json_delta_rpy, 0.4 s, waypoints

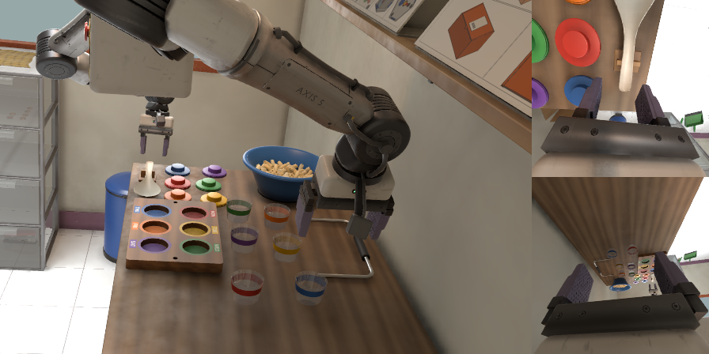R 255 -507 383, 2 31 -95, -100 7 0, 94. L 93 513 79, -5 -27 -96, -98 19 0, 52. Base. Camera -78 -1245 775, 26 88 -39, 96 -23 13

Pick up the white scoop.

{"right": {"position": {"x": -0.1, "y": 0.0, "z": 0.0}, "rotation": {"roll": -0.7, "pitch": 0.1, "yaw": -0.5}}, "left": {"position": {"x": 22.7, "y": -30.0, "z": 0.4}, "rotation": {"roll": 0.1, "pitch": 0.0, "yaw": -10.2}}}
